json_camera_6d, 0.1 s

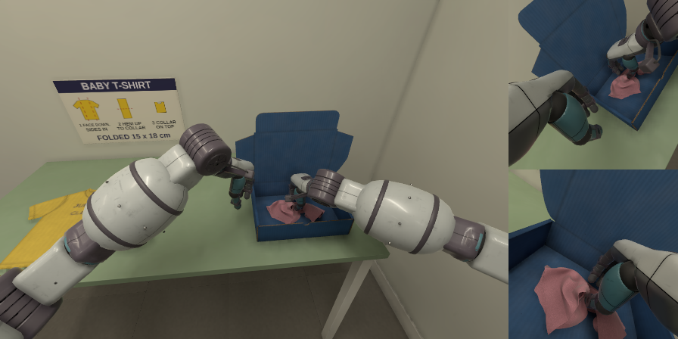R 155 119 820, -2 69 73, -9 -73 68, 25, tips 21 35 153, 30 81 154, 6 81 154. L -39 86 662, -1 82 57, -38 52 -77, 28, tips 21 -34 153, 30 -82 155, 6 -82 154. Base. Head -5 35. Camera 1380, 0 -82 -57
{"right": {"position": [0.155, 0.119, 0.820], "rotation": [-0.996, 0.050, -0.076, -0.088, -0.726, 0.682], "gripper": 0.025, "thumb": [0.021, 0.035, 0.153], "index": [0.030, 0.081, 0.154], "middle": [0.006, 0.081, 0.154]}, "left": {"position": [-0.039, 0.086, 0.662], "rotation": [0.927, 0.219, -0.305, -0.376, 0.522, -0.766], "gripper": 0.028, "thumb": [0.021, -0.034, 0.153], "index": [0.030, -0.082, 0.155], "middle": [0.006, -0.082, 0.154]}, "base": [0.000, 0.000, 0.000], "head": [-0.088, 0.609]}

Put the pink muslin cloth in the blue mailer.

{"right": {"position": [0.155, 0.117, 0.819], "rotation": [-0.996, 0.050, -0.076, -0.088, -0.726, 0.682], "gripper": 0.025, "thumb": [0.021, 0.035, 0.153], "index": [0.030, 0.081, 0.155], "middle": [0.006, 0.081, 0.154]}, "left": {"position": [-0.039, 0.086, 0.662], "rotation": [0.927, 0.219, -0.305, -0.376, 0.522, -0.766], "gripper": 0.028, "thumb": [0.021, -0.033, 0.154], "index": [0.030, -0.082, 0.154], "middle": [0.006, -0.082, 0.155]}, "base": [0.000, 0.000, 0.000], "head": [-0.088, 0.609]}
